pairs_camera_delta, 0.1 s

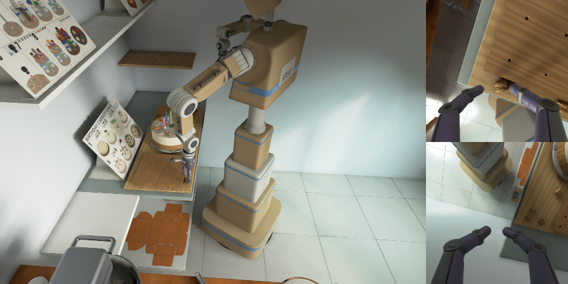R 55 -410 1777, -3 78 62, -98 9 -16, 19, tips 0 -18 146, 0 17 146. L -137 182 1378, -12 80 59, -34 -59 73, 45, tips 0 31 146, 0 -31 147. Base. Camera 1893, 3 -78 -62

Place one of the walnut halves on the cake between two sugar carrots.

R: position x=+0 y=+0 z=+1 rotation rx=+0.0 ry=+0.0 rz=+0.0 grip=+1 index index_x=+0 index_y=+0 index_z=+0 | L: position x=+0 y=+6 z=+5 rotation rx=+0.3 ry=-0.2 rz=+0.1 grip=-1 thumb thumb_x=+0 thumb_y=+1 thumb_z=+0 index index_x=+0 index_y=+0 index_z=+0 | base forward=+0 left=+0 turn_left=+0.0
